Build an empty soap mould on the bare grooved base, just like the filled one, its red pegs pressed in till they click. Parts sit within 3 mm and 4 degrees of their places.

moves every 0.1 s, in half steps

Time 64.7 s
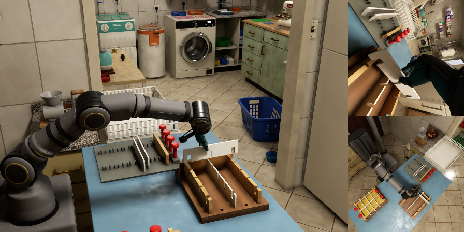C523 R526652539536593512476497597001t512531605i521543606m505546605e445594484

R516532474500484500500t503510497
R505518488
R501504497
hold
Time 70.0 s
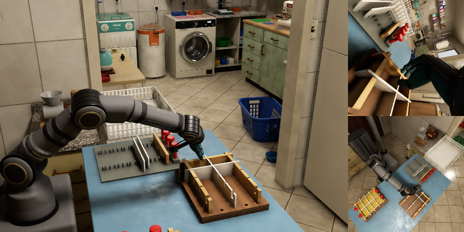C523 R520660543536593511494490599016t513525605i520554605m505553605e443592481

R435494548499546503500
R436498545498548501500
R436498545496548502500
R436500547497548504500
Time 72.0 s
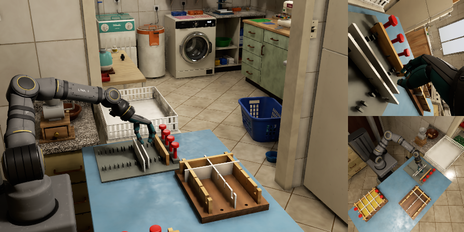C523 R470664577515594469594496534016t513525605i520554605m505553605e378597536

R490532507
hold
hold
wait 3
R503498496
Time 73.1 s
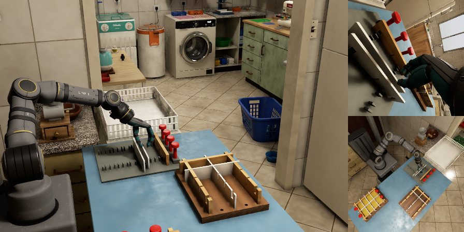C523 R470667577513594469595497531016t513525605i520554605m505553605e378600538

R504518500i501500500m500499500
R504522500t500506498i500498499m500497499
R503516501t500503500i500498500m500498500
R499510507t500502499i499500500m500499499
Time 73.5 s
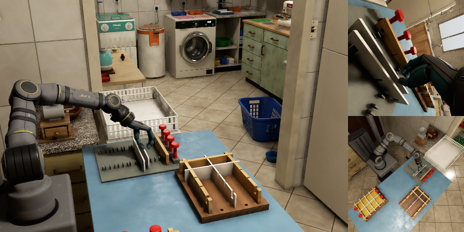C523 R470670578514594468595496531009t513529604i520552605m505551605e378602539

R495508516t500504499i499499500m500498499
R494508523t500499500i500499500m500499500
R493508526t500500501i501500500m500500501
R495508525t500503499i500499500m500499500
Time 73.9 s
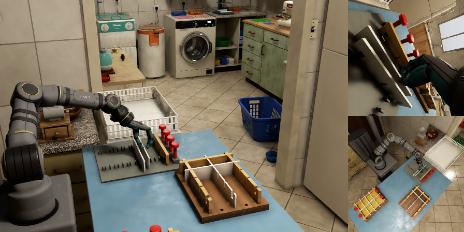C523 R469672582514594468595496531008t513530604i520552605m505550605e378604540

R492508524t501505498i500498499m500498499
R493508526t500499500i500501500m501500500
R493508526i500499501m500501501
R493508526i500502501
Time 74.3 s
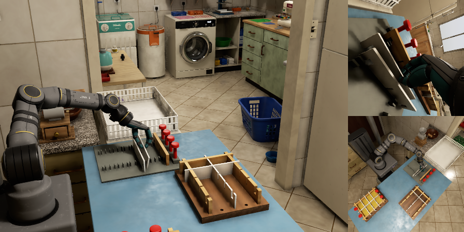C523 R467673586514594468595496531007t513531604i520551605m506550605e379607542

R495506525t500502500i500499500m500498500
R494508523t500499501i500498500m500499500
R494506523
R496506518m500501500
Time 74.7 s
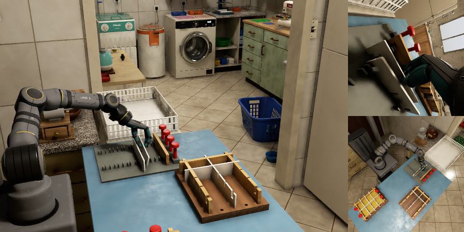C523 R466675591514594468595496531007t513530605i520550606m505549605e380610543

Rt500499500
hold
hold
hold
Rt500506500i500494500m500495500
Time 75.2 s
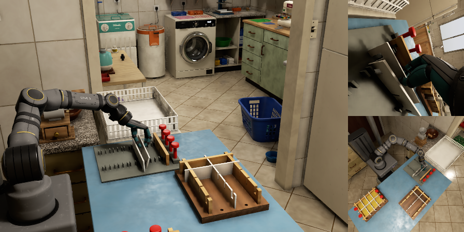C523 R466675592514594468595496531008t513529605i520549606m506550605e380610543

hold
Ri500494500m500495500
Rt500503499i499498499m500499499
Rt501508497i499497498m499497498
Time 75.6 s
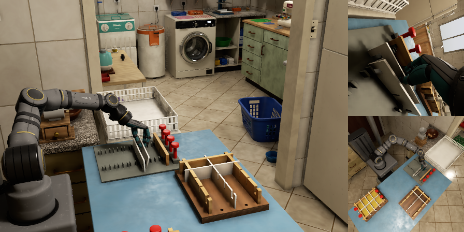C523 R466675592514594468595496531002t512531606i520546606m506547606e380610543

Ri499497498
R501492497t501510497i499495498m499495498
R501480497
R501474497
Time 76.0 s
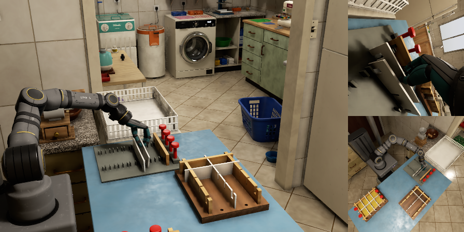C523 R466674591514594468595496531001t512532605i520546606m505546605e380610543

hold
hold
R502496499
hold
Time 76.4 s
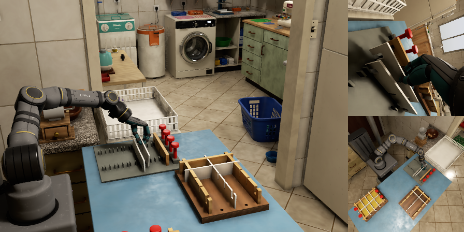C523 R466672591514594468595496531001t512532605i520545606m505546605e380609542

hold
R502460499
R503422496e500472487
R514392484500496500500e501452477
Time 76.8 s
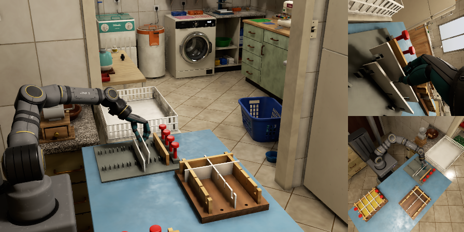C523 R466667591514594469595496531001t512532605i520545606m505546605e380606542

R530392466500488500500e505442470
R549416447499474498500
R562448434501464497500
R568478426501456497500
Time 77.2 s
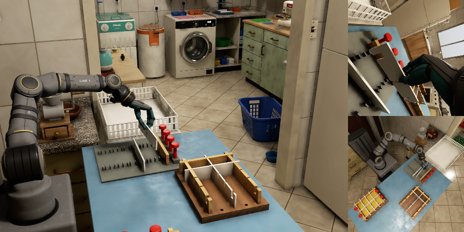C523 R473651585518594471590496542001t512532605i520545606m505546605e382595535

R569492425501452497500
R571498424500452496500
R568500424500452496500
R570502423501452497500
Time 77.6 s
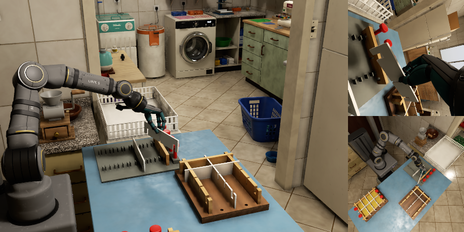C523 R485651572528593477575494566001t512532605i520545606m505546605e392582524

R568500424503452496500
R567496429503454496500e596462395
R561492432502456495500e581478405
R562494434501456497500e573492419
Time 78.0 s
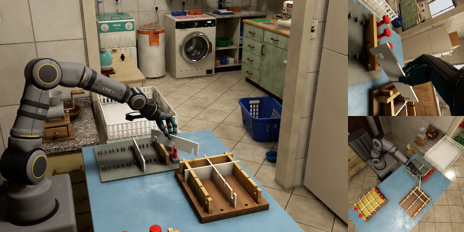C523 R497651561534593486554492584001t512532605i520545606m505546605e408574507

R567496429501454497500e569500430
R571496424503452496500e570510443
R571496424504452495500
R573498423504450495500
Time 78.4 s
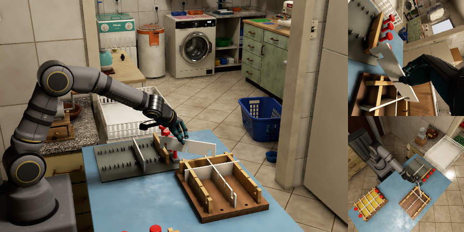C523 R508650549539592497530491595001t512532605i520545606m505546605e420575497

R573498423503450496500
R575500423502450495500
R572500422500452496500
R570504423502452495500
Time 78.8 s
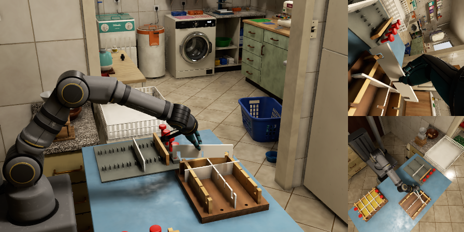C523 R521650537540591510501489599001t512532605i520545606m505546605e433582492

R569510425501454497500
R557524436501458497500
R543538453501468497500
R525536471501478497500
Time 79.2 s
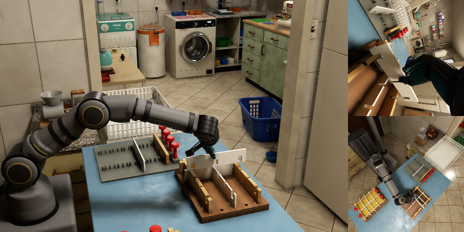C523 R531653526538590520475489596001t512532605i520545606m505546605e447597487

hold
hold
R499500498
hold
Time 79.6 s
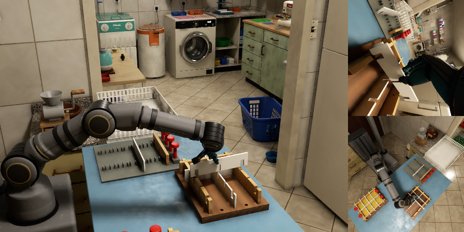C523 R533656525537590522471489595001t512532605i520545606m505546605e449601486

Rt500510497m500497499
R501500502499502503500
R500504504496502505500
R500510504495502507500
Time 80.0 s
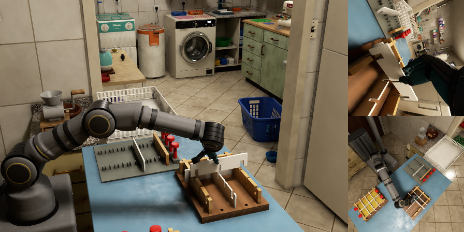C523 R533656525536591521471489595001t512532605i520545606m505547606e449601487

R499518503
R500522500
R499526498
R499526498
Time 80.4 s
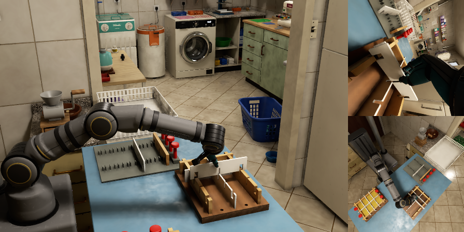C523 R533660525534592520472490596001t512532605i520545606m505547606e450603487

R499526498
R500518500
hold
R500502500
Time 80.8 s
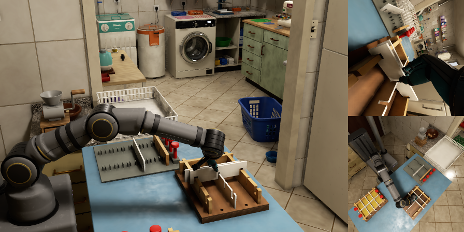C523 R533664525534592520472490596001t512532605i520545606m505547606e451604487

hold
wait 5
R497498499
hold
hold
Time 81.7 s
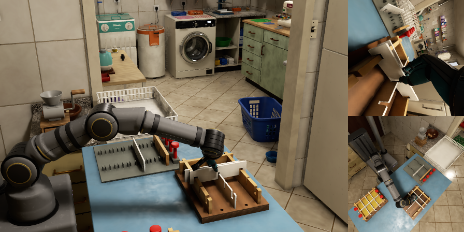C523 R533664525534592520472490596001t512532605i520545606m505547606e451604487

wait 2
R502500499503502501500
R502500499504506500500
R501502497
R499506498
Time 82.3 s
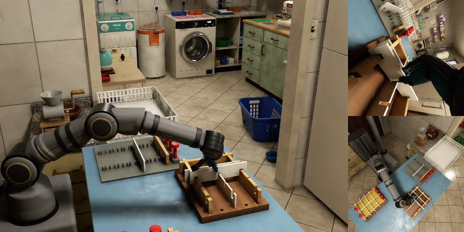C523 R533664525535592520474488596001t512532605i520545606m505547606e450603487

R499512498
R500518500
R500522500i499496499m500495498
R500524500
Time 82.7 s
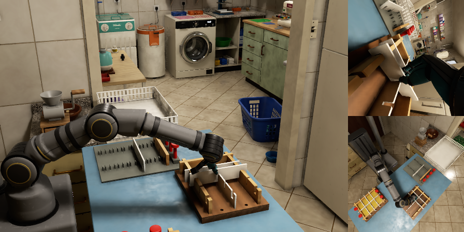C523 R533667525535591520475488596001t512532605i520545606m505547606e451604487

R500524500
R502522499
R501522497
hold
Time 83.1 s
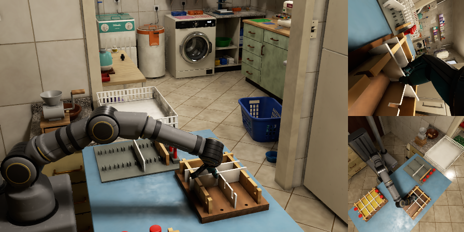C523 R533671525535591521475488596001t511532605i520545606m505546605e452605486

hold
Rt502509497m500497499
Rt502510497
Rt502508498i500497499
Rt500503500i500499500m500499500
Rt500499500i500501500m500501500
Rt500499500i499501500
R500500500t500498500i500502500m500502500
Rt500497500i500503500m500503500
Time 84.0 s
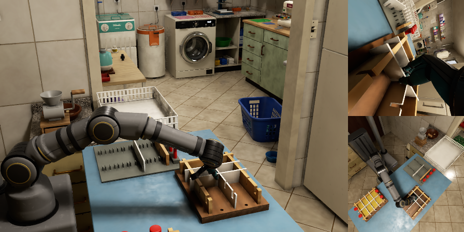C523 R533671525535591520475488596005t511530606i520547606m506548606e452606486

Rt500494499i500506499m500506499
Rt501495499i500506499m500507499
Rm500505500
Rm500501500
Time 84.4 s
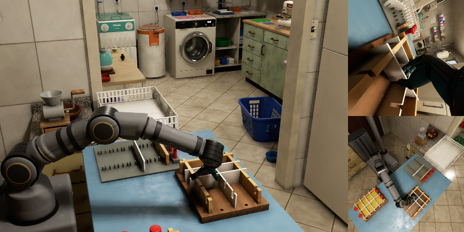C523 R533671525535591520475488596016t512525605i520553605m506554605e452606486

R500494500t501500500
R496466502
R491436509501504502500
R472430528501516502500
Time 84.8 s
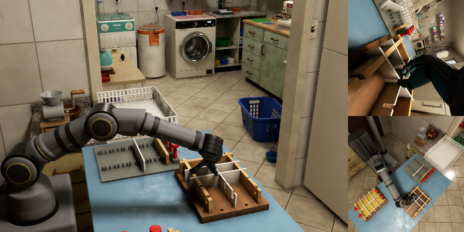C523 R532665526535591520476488596015t513525605i520553605m506553605e451603487

R452448550499530503500e437410531
R435474566499540503500
R430490568497544504500
R430498568497544504500
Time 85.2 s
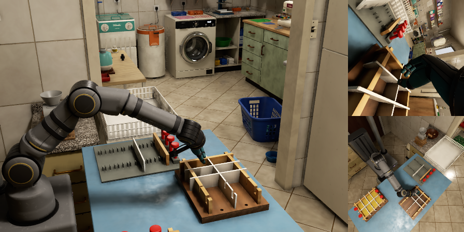C523 R522660536537592511499488599015t513525605i520553605m506553605e439588491

R429500567497544504500
R430498568499544503500
R429498567499544503500
R431498566497544504500
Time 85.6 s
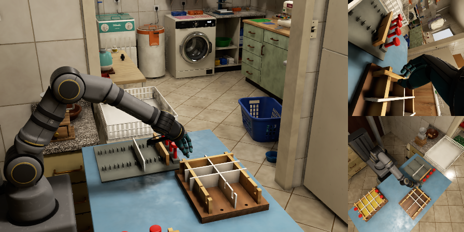C523 R509660547537593501525489596015t513525605i520553605m506553605e427579495

R430500564497544504500
R434500559497542504500
R438502555499538503500
R445502551498536501500
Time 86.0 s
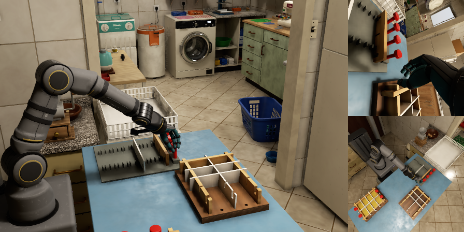C523 R498660557534594491548491588015t513525605i520553605m506553605e417575501

R448502547498534501500
R450498547498532501500e412516591
R445498549499534503500e401530595
R438498555499538503500
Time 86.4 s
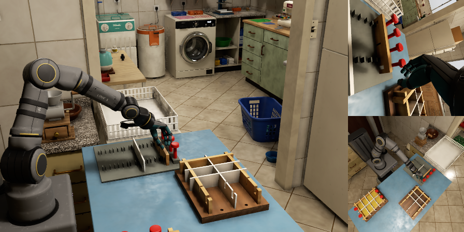C523 R488661564530594483564493577015t513525605i520553605m506553605e403577516

R432496560498542501500
R428492565498546501500
R424492567498546501500
R423496565498546501500
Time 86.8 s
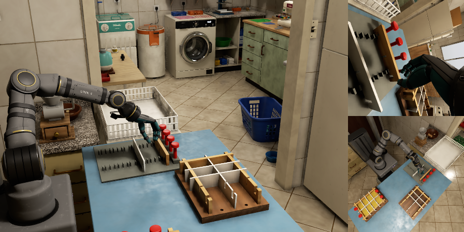C523 R475660575524594475582495557015t513525605i520553605m506553605e381591532

R424504562498546501500
R429516558499544503500
R442530549499538503500
R462544531499528503500
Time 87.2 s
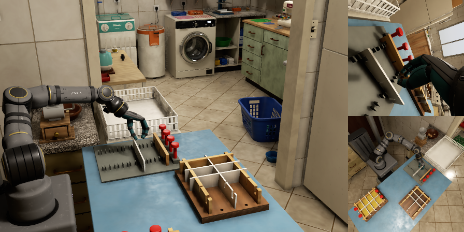C523 R463663584516594469593496536015t513525605i520553605m506553605e370608539

R481544515498518501500
hold
R500512500
hold
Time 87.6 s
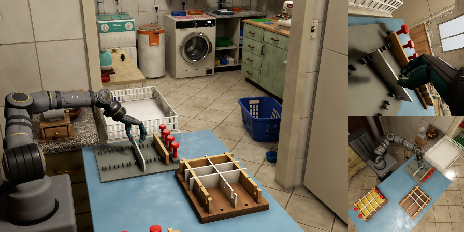C523 R461668586514594468595496530015t513525605i520553605m506553605e370613541

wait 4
R502498499
hold
hold
R502516499501500502500
R502532499
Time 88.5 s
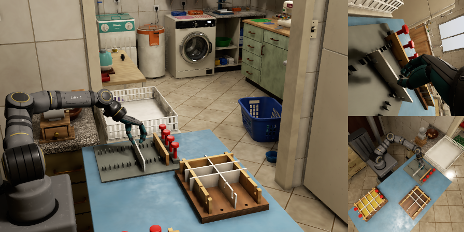C523 R461669586514594468595497530015t513525605i520553605m506553605e370613541

R502540499
R502534499
R502520499
R501510497
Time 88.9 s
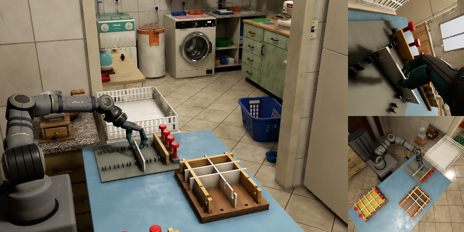C523 R461675586513594468595497530015t513525605i520553605m506553605e371615542

hold
hold
hold
Rt500504500i500498500m500498500
Rt500506500i500496500m500496500
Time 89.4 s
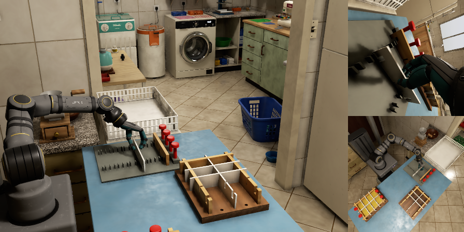C523 R461675586513594468595497530013t513527605i520552605m506552605e371615542

Rm500496500
Rt500505500i500496500m500495500
Rt500505500i500496500m500495500
Rt500505500i500496500m500495500
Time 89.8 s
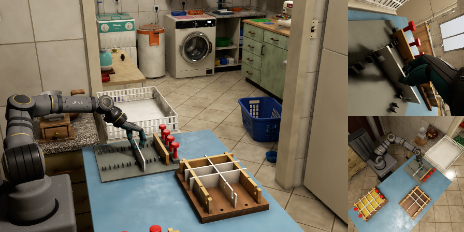C523 R461675586513594468595497530003t513532605i520548605m506547605e371615542

Rt500501500i500495500m499500500
Rt500503499i500499500m499499500
Rt500508497i499498499m499497498
Rt501510496m500496498
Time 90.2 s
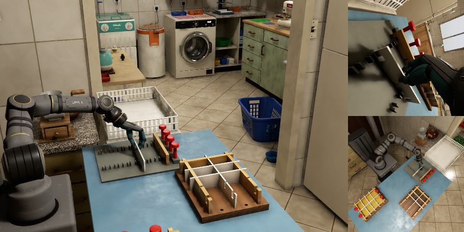C523 R461675586513594468595497530001t513533605i520547606m505547605e371615542

R502498499t501509497i499497498m500495498
R502484499
R502464499i499496499
R502432499e497476490
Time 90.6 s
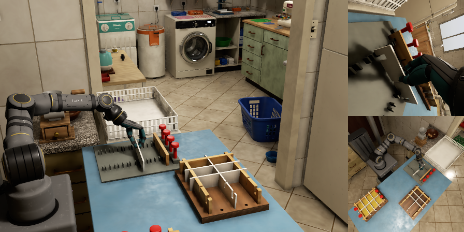C523 R461671586513594468595497530001t513533605i520547605m505547606e371614542

R504408495502498499500e500462487
R520392483500494500500e506450481
R539394466500486500500e516438478
R562420445500474500500
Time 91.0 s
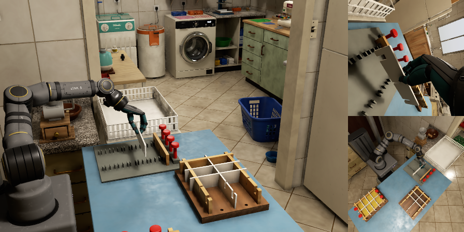C523 R465654583515594469594497535001t513533605i520547606m505546606e371607539

R575452432500464500500
R582478423499456498500
R584492420499452498500
R584500420499450498500
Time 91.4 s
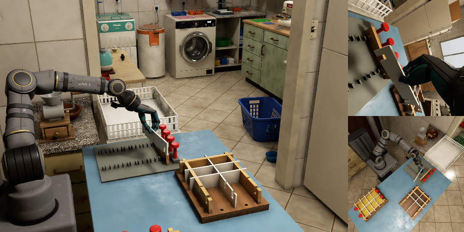C523 R479650571523594474582496558001t513533605i520547606m505546605e379592532

R583502418500450500500
R583502418500452500500
R581500417499452498500
R581496417499452498500t499508497m500496498
